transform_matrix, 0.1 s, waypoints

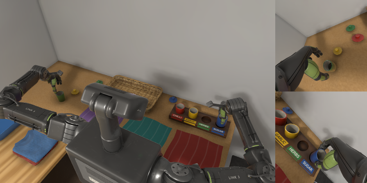R 574 -264 89, 1 -1 -100, 96 28 1, 42, tips 15 17 125, 24 72 125, 7 74 125, -10 43 56, -22 42 51. L 333 683 112, 0 0 -100, -85 -52 0, 72, tips 15 -3 124, 24 -90 126, 6 -90 125, -10 -40 66, -21 -39 60. Base. Camera -290 -307 971, 63 41 -66, 51 -86 -5
right matrix: -0.282 0.959 0.013 0.574 0.959 0.282 -0.012 -0.264 -0.015 0.009 -1.000 0.089; gripper: 0.042; thumb: 0.015 0.017 0.125; index: 0.024 0.072 0.125; middle: 0.007 0.074 0.125; ring: -0.010 0.043 0.056; little: -0.022 0.042 0.051
left matrix: 0.524 -0.852 -0.001 0.333 -0.852 -0.524 0.004 0.683 -0.004 -0.001 -1.000 0.112; gripper: 0.072; thumb: 0.015 -0.003 0.124; index: 0.024 -0.090 0.126; middle: 0.006 -0.090 0.125; ring: -0.010 -0.040 0.066; little: -0.021 -0.039 0.060
base: 0.000 0.000 0.000

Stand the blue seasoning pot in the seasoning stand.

right matrix: -0.282 0.959 0.014 0.578 0.959 0.282 -0.009 -0.263 -0.012 0.011 -1.000 0.083; gripper: 0.027; thumb: 0.016 0.041 0.119; index: 0.023 0.060 0.123; middle: 0.006 0.062 0.122; little: -0.021 0.042 0.051
left matrix: 0.520 -0.854 0.000 0.333 -0.854 -0.520 -0.001 0.683 0.001 0.000 -1.000 0.112; thumb: 0.015 -0.004 0.124; index: 0.023 -0.090 0.126; ring: -0.010 -0.040 0.067; little: -0.020 -0.039 0.060
